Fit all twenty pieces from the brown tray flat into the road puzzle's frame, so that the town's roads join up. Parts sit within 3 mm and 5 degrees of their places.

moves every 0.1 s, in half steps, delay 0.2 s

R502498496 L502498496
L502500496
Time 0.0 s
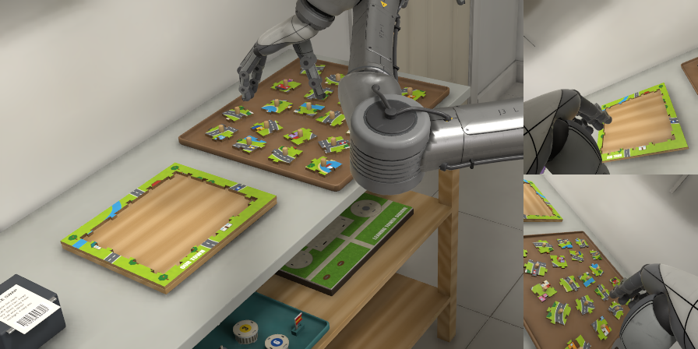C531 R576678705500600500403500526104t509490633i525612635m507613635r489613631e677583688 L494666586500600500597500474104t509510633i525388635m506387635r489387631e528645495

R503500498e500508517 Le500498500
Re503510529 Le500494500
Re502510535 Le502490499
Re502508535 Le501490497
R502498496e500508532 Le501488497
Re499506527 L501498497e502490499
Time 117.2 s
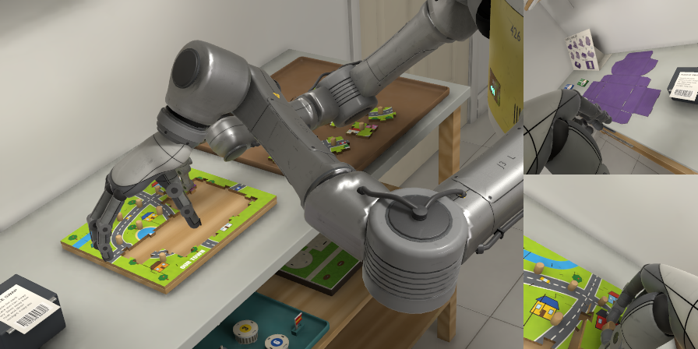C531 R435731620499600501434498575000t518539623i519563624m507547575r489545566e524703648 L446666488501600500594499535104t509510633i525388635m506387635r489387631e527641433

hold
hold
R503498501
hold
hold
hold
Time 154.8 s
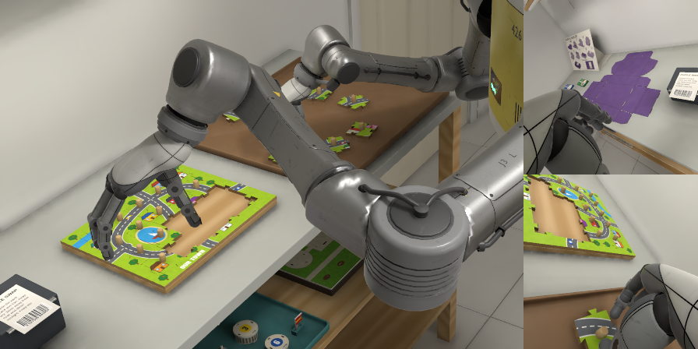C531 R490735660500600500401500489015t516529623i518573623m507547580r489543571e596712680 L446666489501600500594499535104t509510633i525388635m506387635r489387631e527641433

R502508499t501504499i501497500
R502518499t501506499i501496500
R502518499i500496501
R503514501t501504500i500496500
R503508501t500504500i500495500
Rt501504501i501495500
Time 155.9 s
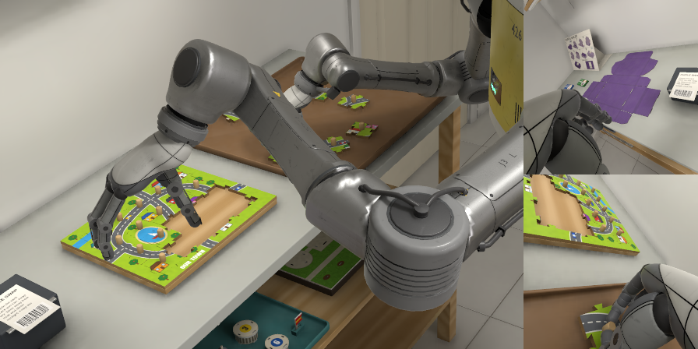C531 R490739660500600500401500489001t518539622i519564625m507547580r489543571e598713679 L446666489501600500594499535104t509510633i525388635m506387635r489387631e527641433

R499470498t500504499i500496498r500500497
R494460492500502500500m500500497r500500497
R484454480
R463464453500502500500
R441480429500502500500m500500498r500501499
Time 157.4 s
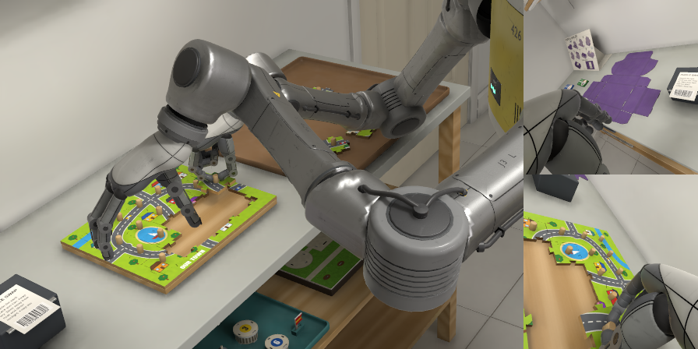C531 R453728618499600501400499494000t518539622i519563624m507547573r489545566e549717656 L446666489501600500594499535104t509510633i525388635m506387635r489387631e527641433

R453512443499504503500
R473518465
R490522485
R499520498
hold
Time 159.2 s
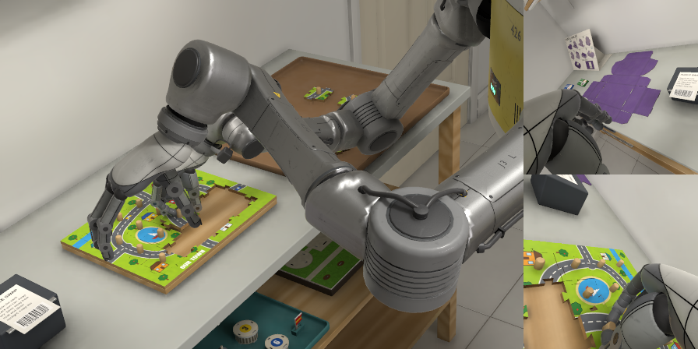C531 R437734600498600500400498496000t518539622i519563624m507547573r489545566e536715641 L446666489501600500594499535104t509510633i525388635m506387635r489387631e527641433

R502502499499496496500
R502502499
R502502499
R503504501
R501506502
R501504502
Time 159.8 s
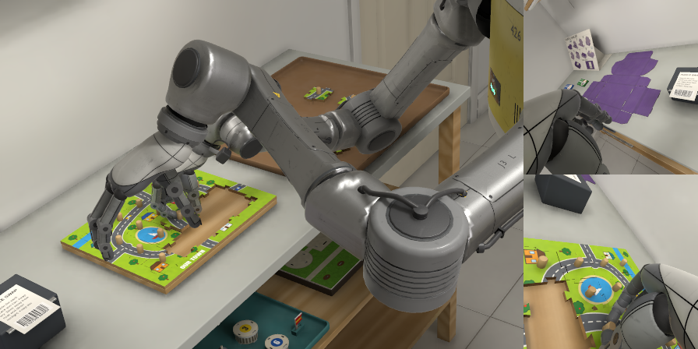C531 R437735600500600500400500494000t518539622i519563624m507547573r489545566e535715641 L446666489501600500594499535104t509510633i525388635m506387635r489387631e527641433

R503502501
hold
hold
Rt500504499i501497499
R503500501t500502500i500498500
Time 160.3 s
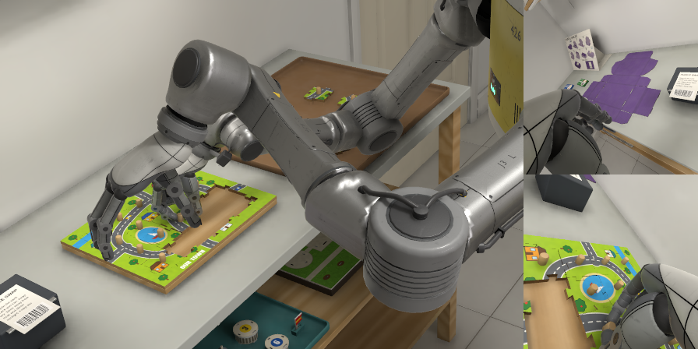C531 R437736600500600500400500494000t518539622i519563624m507547573r489545566e536715641 L446666489501600500594499535104t509510633i525388635m506387635r489387631e527641433

R502502499t500499500i499500500
R502502499i500500499
R501500502i500501499
Rt500499500
R501496502t500498500i500502500
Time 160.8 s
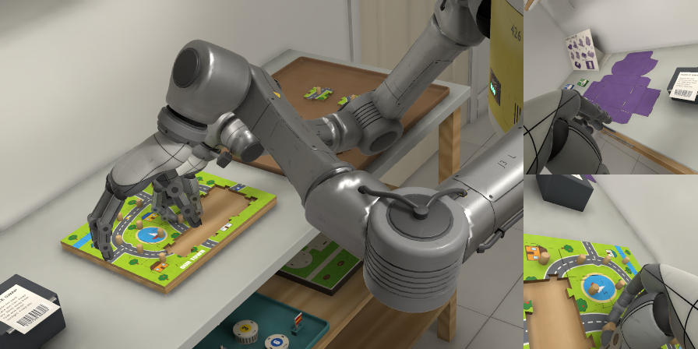C531 R437737600500600500400500494002t517537622i519564624m507547573r489545566e536715641 L446666489501600500594499535104t509510633i525388635m506387635r489387631e527641433

R503482501500498500500t499495500i499505500m500500501r500500501
R508466504500494500500t499493500i499507500m500500502r500499503
R526464521500492500500t499494500m500500505r500499504
R547472540500490500500m500500505
R569484557500490500500r500500502
R581494568499490498500
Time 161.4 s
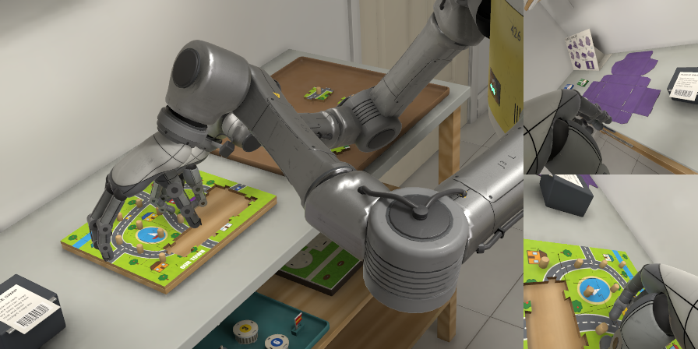C531 R440732601499600500400499491012t516531622i518571624m507547576r489544569e536715644 L446666488501600500594499535104t509510633i525388635m506387635r489387631e527641433

R587498573499488498500r500500501
R588500575499488498500m499500501
R587500573501488497500
R587500573501488497500m500500501
R587500573500490500500
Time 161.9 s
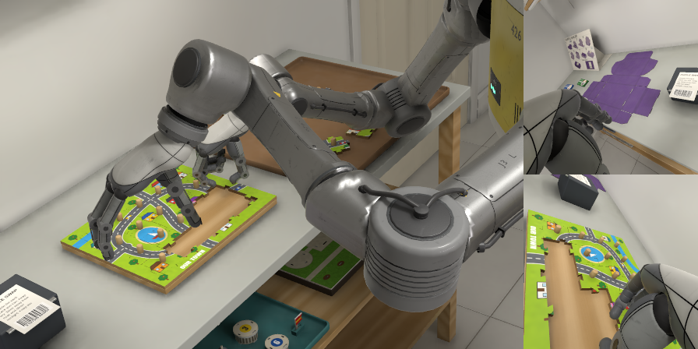C531 R461730619499600500402499480014t516529622i518572624m507547580r489544571e556717661 L446666489501600500594499535104t509510633i525388635m506387635r489387631e527641433

R587500573499490498500
R587500573499488498500
R586500572501488497500
R586500572501490497500
R587500573500490500500
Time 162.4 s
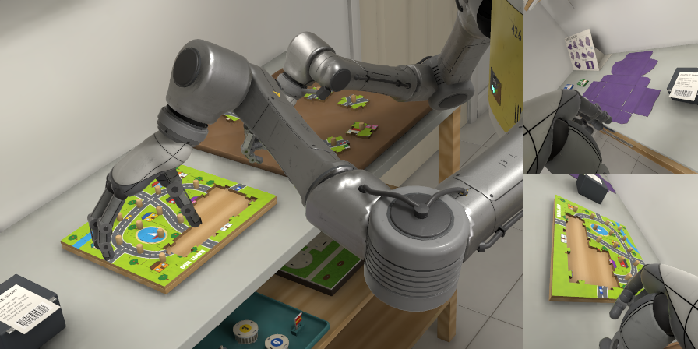C531 R484730639499600500405499470014t516529622i518572624m507547580r489544571e583713679 L446666489501600500594499535104t509510633i525388635m506387635r489387631e527641433

R588498571500488500500
R588498571501488497500
R586500572501490497500
R586500572500490500500
R586500572500488500500e591438505
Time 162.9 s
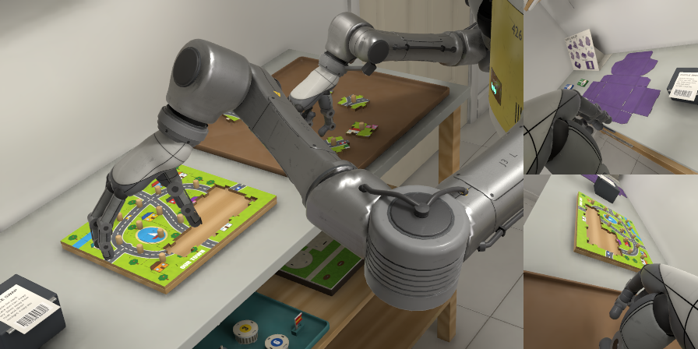C531 R508730659499600500409499460014t516529622i518572624m507547580r489544571e613699690 L446666489501600500594499535104t509510633i525388635m506387635r489387631e527641433

R584502568501488497500
R570508556501490497500
R551514542500492500500
R530518523500496500500
R514520510
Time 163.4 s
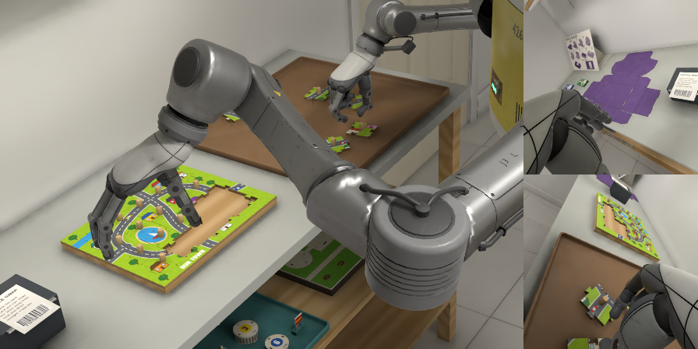C531 R529731677499600500413499450014t516529622i518572624m507547580r489544571e638682691 L446666489501600500594499535104t509510633i525388635m506387635r489387631e527641433

R505512504
hold
hold
hold
hold
R501498497500498500500
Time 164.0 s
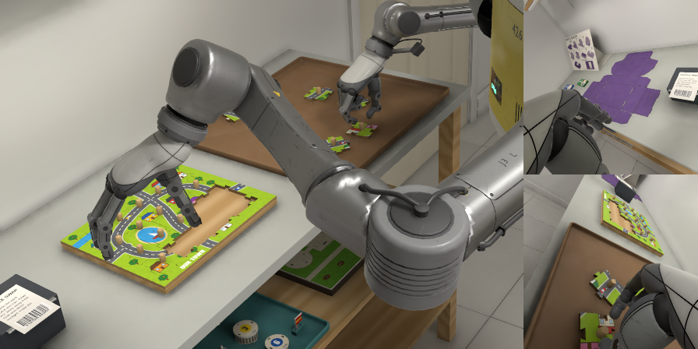C531 R533735681499600500414499449014t516529622i518572624m507547580r489544571e641681690 L446666489501600500594499535104t509510633i525388635m506387635r489387631e527641433

hold
R501498497
hold
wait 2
R502510499t501504500i501497500
R502520499t501505500i501495500
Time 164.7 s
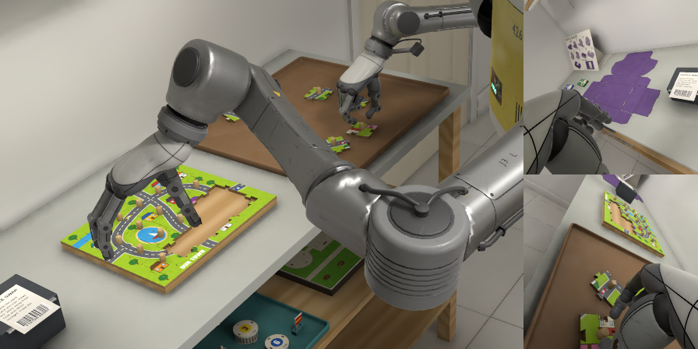C531 R533735680500600500415500448014t516529622i518572624m507547580r489544571e641681690 L446666489501600500594499535104t509510633i525388635m506387635r489387631e527641433

R500518500t501505500
R502514499t501505500i500495500
Rt501505500i500495500
Rt501505500i500495500
Rt501505500i501495500
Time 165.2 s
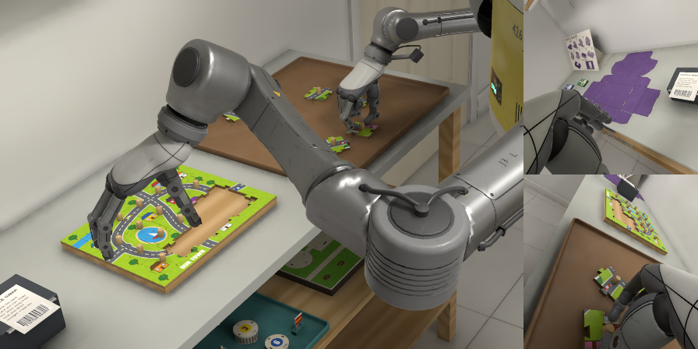C531 R533739680500600500415500448006t517535622i519567624m507547580r489544571e640682689 L446666489501600500594499535104t509510633i525388635m506387635r489387631e527641433

Rt500501499i500499499
Rt500503498i500497498m500500498r500500498
R502496499m500500496r500500497
R502484499500494500500t500504499r500500497
R501472497500486500500i500496499m500500497r500500497
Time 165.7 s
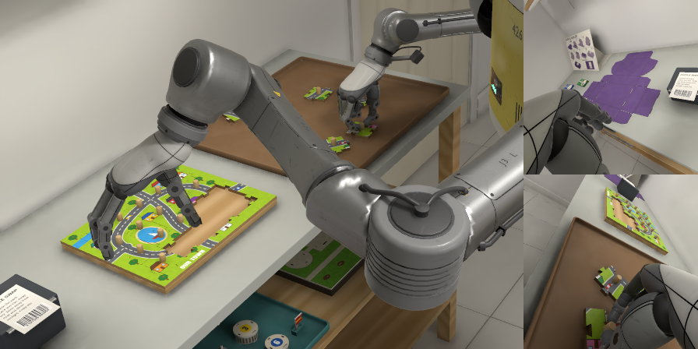C531 R533739680500600500415499448001t518538622i519564624m507547580r489544571e640683689 L446666489501600500594499535104t509510633i525388635m506387635r489387631e527641433

R494460492500478500500
R481454484500472500500i501496499m500500498r500501498
R455464463500468500500
R431480443500466500500
R418490435498466501500e384514536
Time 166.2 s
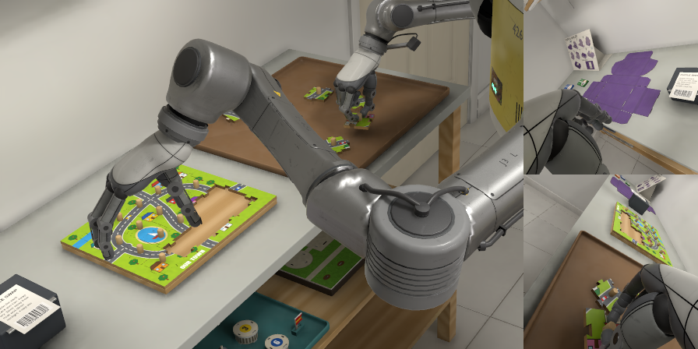C531 R531731679499600500424499435000t518539622i519563624m507547575r489544566e636676696 L446666489501600500594499535104t509510633i525388635m506387635r489387631e527641433

R417494433498468501500e380518527
R419496432498468501500e377516519
R421496431498468501500e373516510
R418496430499468503500e371520499
R419496432499468503500e372524487
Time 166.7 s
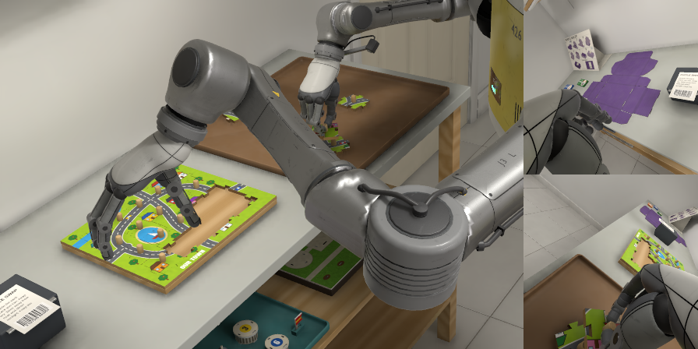C531 R510729662500600500448500415000t518539622i519563624m507547574r489545565e606678705 L446666489501600500594499535104t509510633i525388635m506387635r489387631e527641433

R418496430498468501500e371526475
R418496430498468501500e371526465
R418496430499468503500
R419494432499468503500
R419494432499468503500
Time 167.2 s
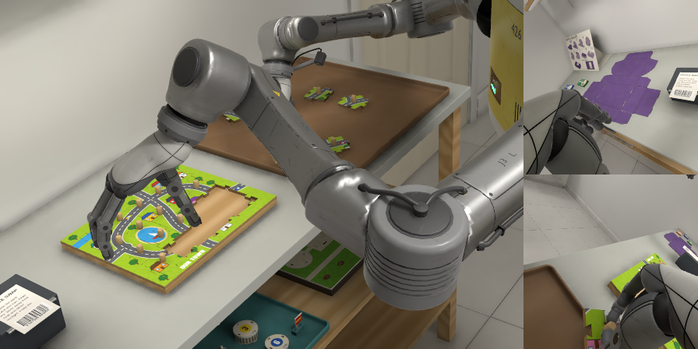C531 R487729644500600499476499403000t518539622i519563624m507547574r489545565e571684701 L446666489501600500594500535104t509510633i525388635m506387635r489387631e527641433

R421496431498468501500
R421496431498468501500
R419496432501468502500
R420498434501468502500
R424502436499468503500
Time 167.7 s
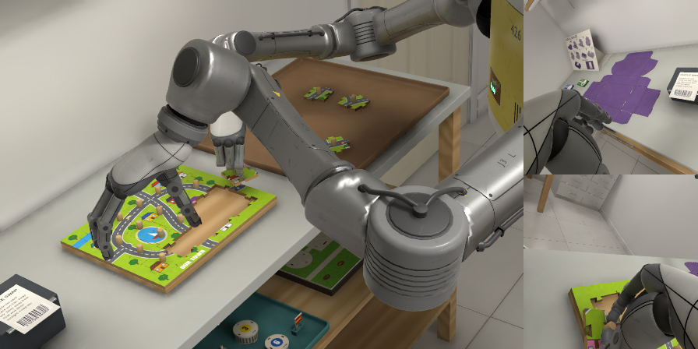C531 R464729625500600498508498400000t518539622i519563624m507547574r489545565e538687684 L446666489501600500594500535104t509510633i525388635m506387635r489387631e527641433

R444510451499470503500
R467518469501476502500
R486520487501486502500
R499518498501492502500
R504510502
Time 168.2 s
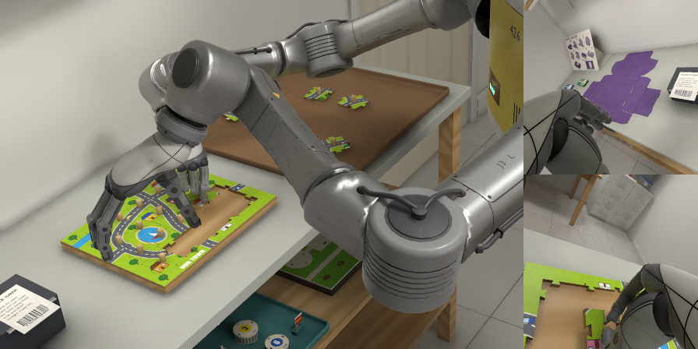C531 R446731611501600498536498407000t518539622i519563624m507547574r489545565e515683663 L446666489501600500594499535104t509510633i525388635m506387635r489387631e527641433

R503502501499500503500
hold
hold
hold
hold
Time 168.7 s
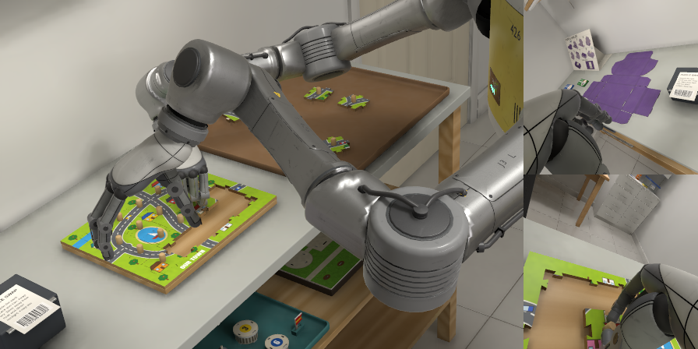C531 R445734610500600498539498408000t518539622i519563624m507547574r489545565e515683661 L446666489501600500594499535104t509510633i525388635m506387635r489387631e528641433

hold
hold
R504496502
hold
R503498501
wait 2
R502500499496502498500
R502502499493504493500
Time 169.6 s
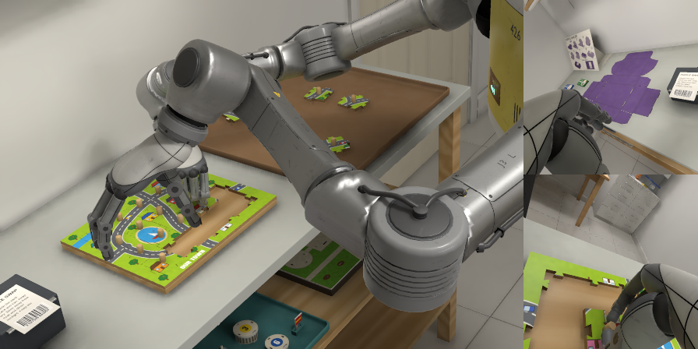C531 R446734611500600498539498408000t518539622i519563624m507547574r489545565e515683661 L446666489501600500594499535104t509510633i525388635m506387635r489387631e527641433

hold
R502502499497500499500
R503504501
R503506501
R503504501
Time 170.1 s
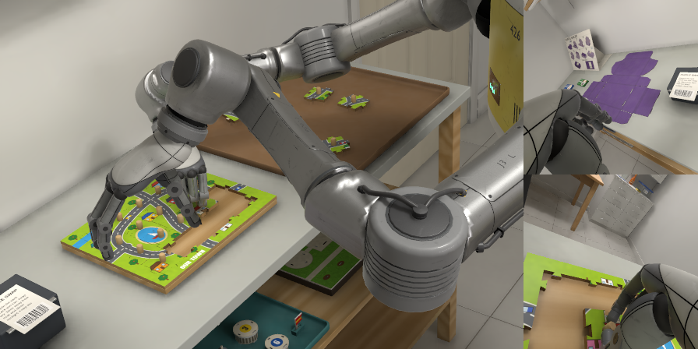C531 R445735610503600494537493407000t518539622i519563624m507547574r489545565e514684660 L446666489501600500594499535104t509510633i525388635m506387635r489387631e527641433

hold
hold
hold
R502500499t500501500i500498499
R502504499t500501500i500499500
Rt500499500i500501500
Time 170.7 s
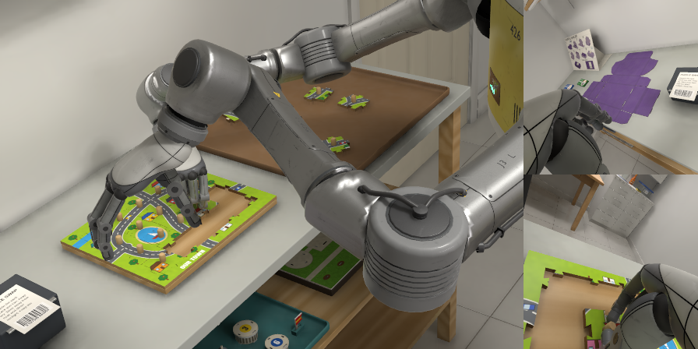C531 R446736610502600494537493407000t518539622i519563624m507547574r489545565e515684660 L446666489501600500594499535104t509510633i525388635m506387635r489387631e527641433

R503500501500502500500
Rt500499500i500501500
R503496501t500499500i500502500
R503480501500504500500t499495500i499505500
R506466505501510502500t499492500i499508500m500500503r500499503
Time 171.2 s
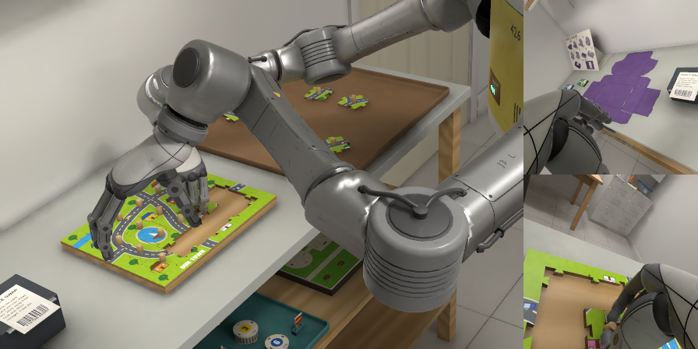C531 R445737610503600494536493407002t518538622i519565624m507547574r489545565e515684660 L446666489501600500594499535104t509510633i525388635m506387635r489387631e527641433

R523464523501518502500m500500504r500499504
R542472546500524500500i499503500m500500504r500499504
R559484568500526500500i500500499m500500503r500500503
R569494582500526500500r500500502
R571498585500526500500
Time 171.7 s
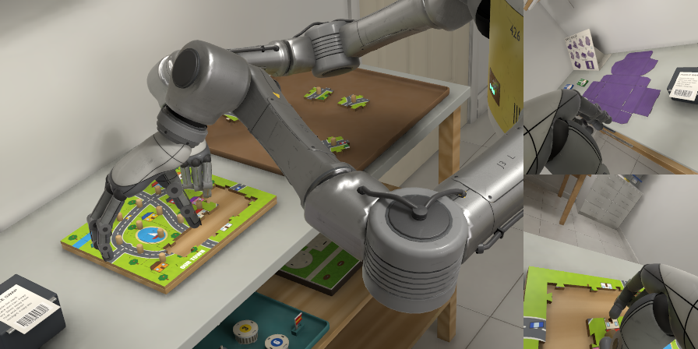C531 R450730615501600495525495403014t516530622i518573624m507547578r489544569e522685670 L446666489501600500594499535104t509510633i525388635m506387635r489387631e528641433

R571500585501528497500
R571500585501528497500
R572500584500526500500
R572500584502524499500
R572500584502526499500
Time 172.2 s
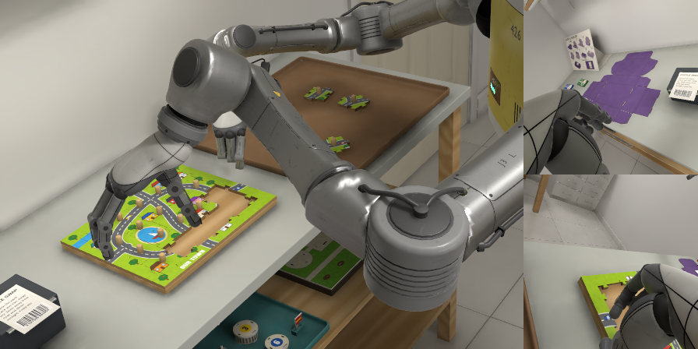C531 R468729638500600496499496400014t516529622i518572623m507547580r489544571e548685692 L446666489501600500594499535104t509510633i525388635m506387635r489387631e527641433

R571500582502526499500
R571500582502526499500
R570500583502526499500
R571500585502526499500
R571500582502526499500
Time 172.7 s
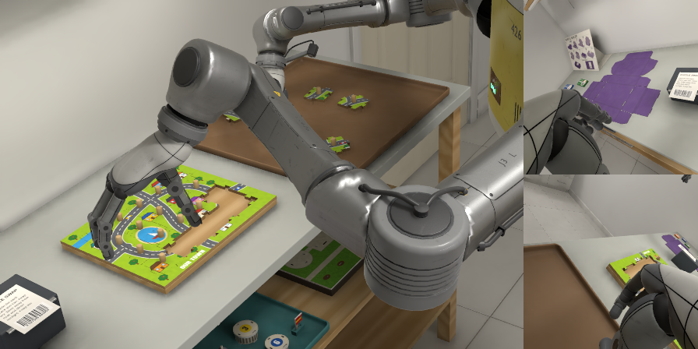C531 R488730662499600497474497403014t516529622i518572623m507547580r489544571e577677705 L446666489501600500594499535104t509510633i525388635m506387635r489387631e527641433

R572498584502526499500
R571498582501524497500
R571500582501526497500
R571502582503526498500
R571500582503526498500
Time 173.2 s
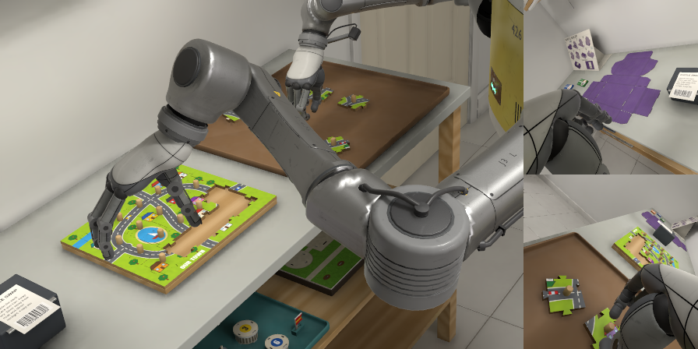C531 R507730685498600498451497413014t516529622i518572623m507547580r489544571e604670708 L446666489501600500594499535104t509510633i525388635m506387635r489387631e527641433

R571500582502526499500
R569502579502526499500
R558508567501524497500
R543514548501520497500
R524520527502512499500
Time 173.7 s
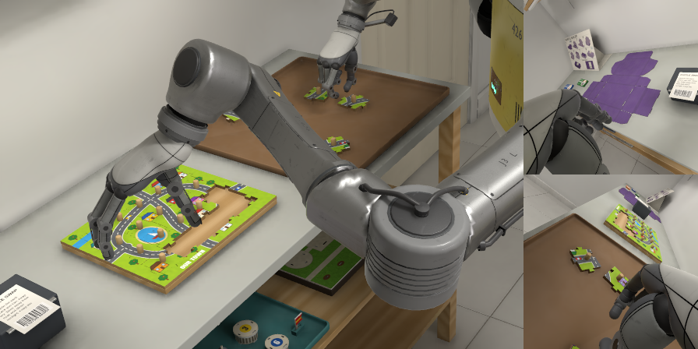C531 R524730706498600499433498426014t516529622i518572623m507547580r489544571e624667704 L446666489501600500594499535104t509510633i525388635m506387635r489387631e527641433

R511522512502506499500
R504514502502502499500
hold
hold
hold
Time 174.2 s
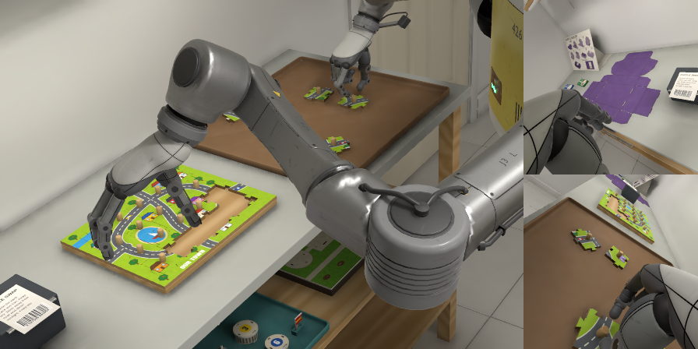C531 R532735716499600499423499436014t516529622i518572623m507547580r489544571e629669702 L446666489501600500594499535104t509510633i525388635m506387635r489387631e527641433

hold
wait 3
R501508497t501504500i500497500
R498516497t501505500i500495500
R499516498t501505500
R501514497t501505500i501495500
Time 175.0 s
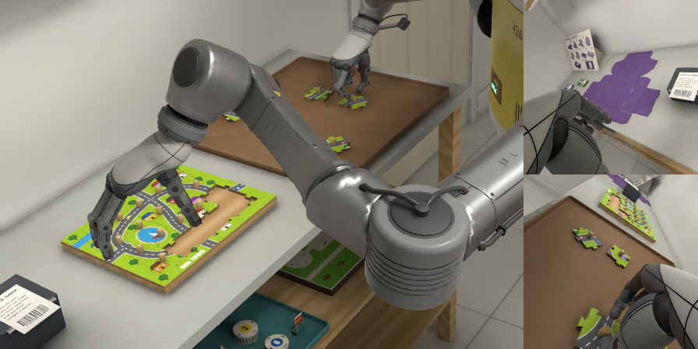C531 R532736715500600500424500436011t516531622i518571623m507547580r489544571e628669702 L446666489501600500594499535104t509510633i525388635m506387635r489387631e527641433

Rt501505500i501495500
Rt501505500i501495500
Rt501505500i500495500
Rt500502499i500499499
Rt500503498i500498498m500500498r500500498
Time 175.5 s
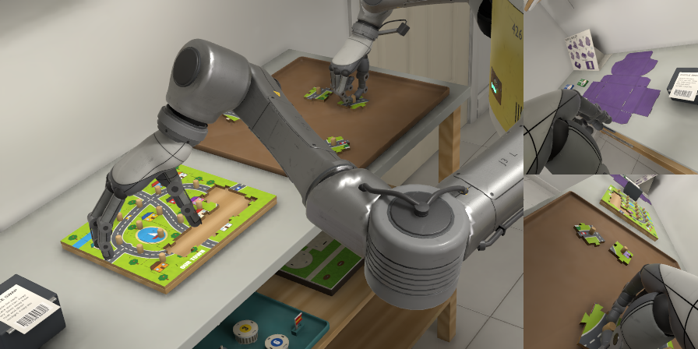C531 R531739715500600500424500435001t518538623i519564624m507547580r489544571e628671702 L446666489501600500594499535104t509510633i525388635m506387635r489387631e527641433

R502496499500502500500m500500497r500500497
R502484499500506500500t500504499i500496499m500500496r500500497
R502470499500512500500m500500497r500500497
R496458491500520500500
R487456477500526500500
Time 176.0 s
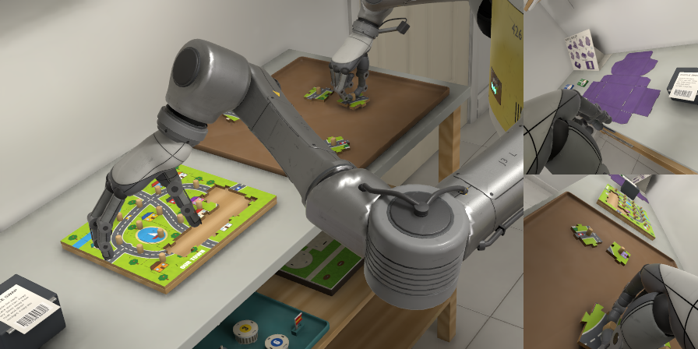C531 R531738715500600500422500437000t518539622i519564623m507547577r489544568e628671702 L446666489501600500594499535104t509510633i525388635m506387635r489387631e527641433

R465466453501530502500t500503499m500500498r500501499
R445480431501530502500
R436490418499530503500
R435496416498530501500
R435498416499530503500e456566489
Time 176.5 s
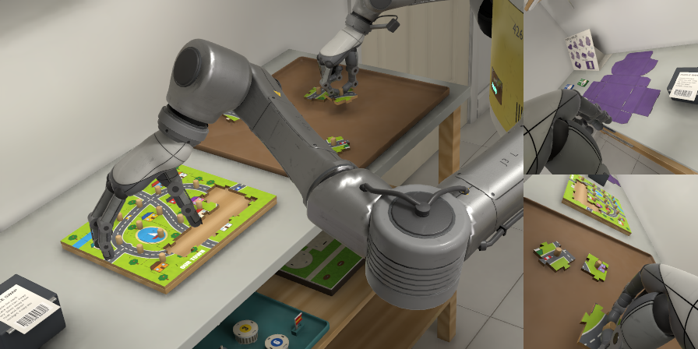C531 R522729704500600500408500460000t518539622i519563624m507547573r489545566e630668702 L446666489501600500594499535104t509510633i525388635m506387635r489387631e527641433

R435498416501530502500e448582480
R435498416501530502500
R435496416499530503500
R435496416499530503500
R436496418501530502500
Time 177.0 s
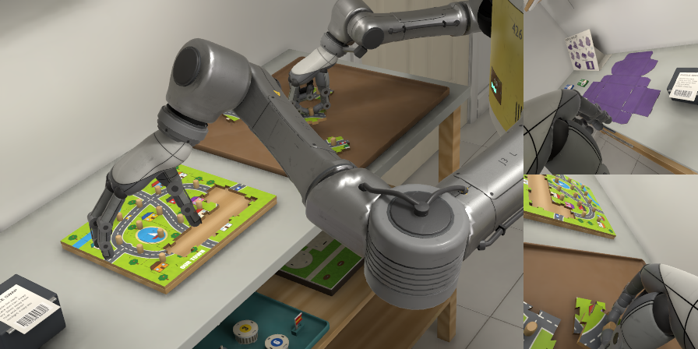C531 R504729682500600500401500488000t518539622i519563624m507547573r489545566e618685698 L446666489501600500594499535104t509510633i525388635m506387635r489387631e527641433

R436496418501530502500
R436498418501530502500
R436498418501530502500
R436496418500530500500
R436496418500528500500
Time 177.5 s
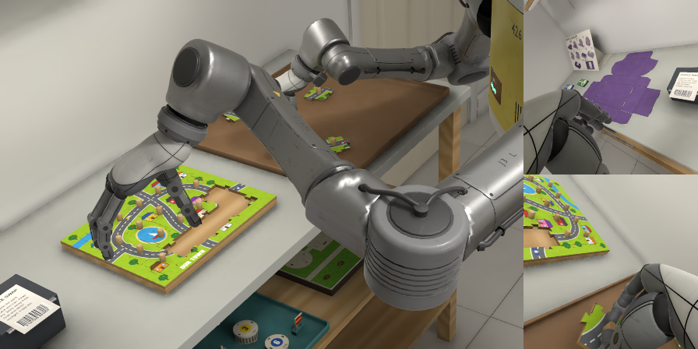C531 R485729660499600500402499518000t518539622i519563624m507547573r489545566e592705687 L446666489501600500594499535104t509510633i525388635m506387635r489387631e527641433

R436498418501528502500
R436498418501530502500
R436498418500530500500
R436500418500530500500
R441504422501528502500
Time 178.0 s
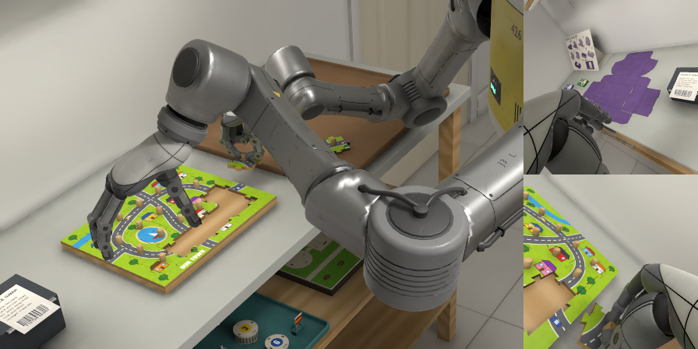C531 R469728640498600501409498542000t518539622i519563624m507547573r489545566e563717667 L446666489501600500594499535104t509510633i525388635m506387635r489387631e527641433

R457512442501526502500t499503499i501496498
R473518465500522500500t499503499
R490520485500514500500t499503499
R498520497501506502500t499503499
R501512502501502502500t499503499
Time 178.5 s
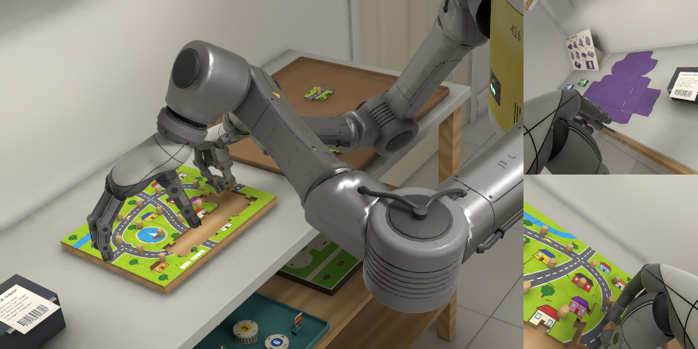C531 R454732622499600501424498565000t518539622i519563624m507547573r489545566e545719646 L446666488501600500594499535104t509510633i525388635m506387635r489387631e527641433

Rt499503499
Rt499503499
Rt499503499
Rt499503499
Rt499503499
Rt499503499
Rt499503499
Rt499503499
R504500502t499503499
Rt499503499
R501498502t499503499
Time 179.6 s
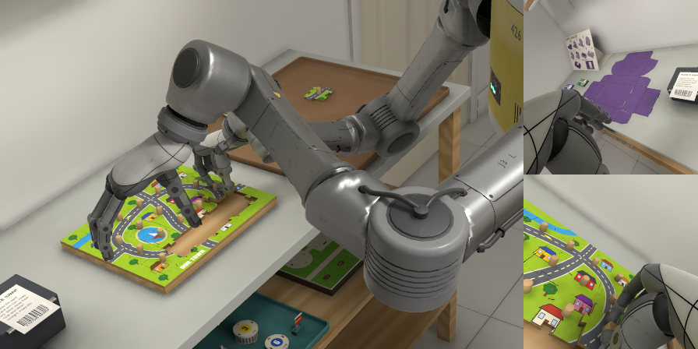C531 R454734622498600502425497567000t518539622i519563624m507547573r489545566e545719644 L446666489501600500594499535104t509510633i525388635m506387635r489387631e527641433

Rt499503499
Rt499503499
Rt499503499
R502500499500498500500t499503499
R502502499t499503499
Rt499503499
R503502501t499503499
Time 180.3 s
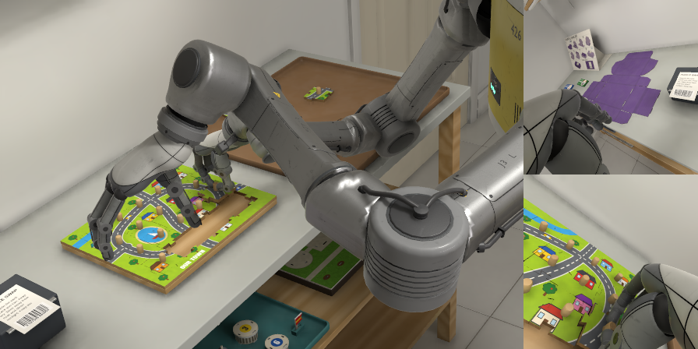C531 R454734622498600502425498566000t518539622i519563624m507547573r489545566e545720644 L446666489501600500594499535104t509510633i525388635m506387635r489387631e527641433

R503506501t499503499
R503506501t499503499
Rt499503499
R501500502t499503499
Rt499503499
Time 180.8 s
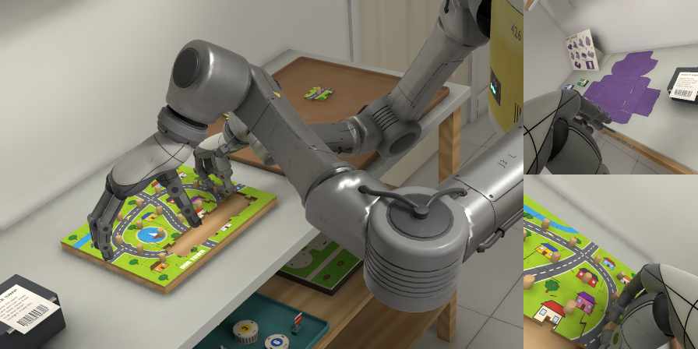C531 R454736622498600502425498566000t518539622i519563623m507547573r489545566e546720644 L446666489501600500594499535104t509510633i525388635m506387635r489387631e527641433

Rt499503499
R503500501t499502499i500498499
R503502501t500501500i500499500
R503504501t500499500i500501500
R503502501500498500500
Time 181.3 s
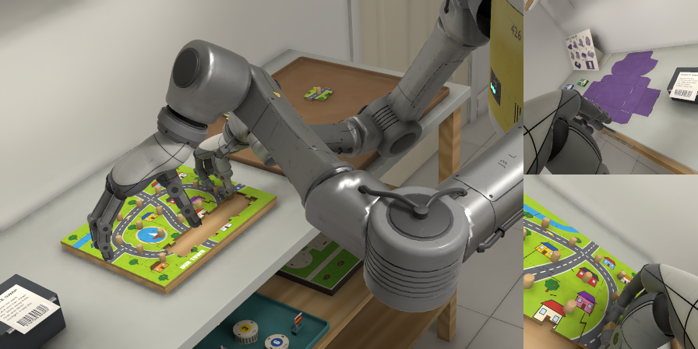C531 R454736622498600502425498566000t518539622i519563624m507547573r489545566e546720644 L446666489501600500594499535104t509510633i525388635m506387635r489387631e527641433

Rt500499500i500501500
R501500502t500498500i500501500
R501490502t499495500i499505500
R503472501500498500500t499492500i499508500m500500503r500499503e487492509
R510464515500494500500i499506500m500500505r500499504
